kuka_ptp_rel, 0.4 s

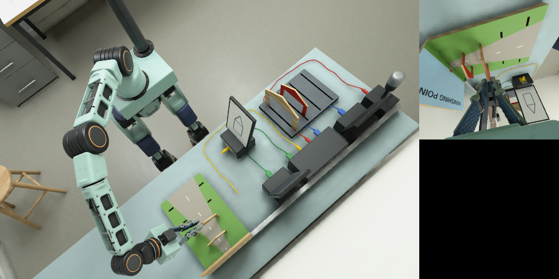R joints 37 67 19 53 18 81 -123, 613 -139 155, 0 65 -76, -100 0 0, 10. Torso joints 417. Base. Camera 830 -12 1185, -39 10 -92, 61 77 -18

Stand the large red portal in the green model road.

PTP_REL {A1 -5.18, A2 -10.16, A3 0.21, A4 10.08, A5 -3.22, A6 -3.54, A7 1.71}
GRIP(22.5)
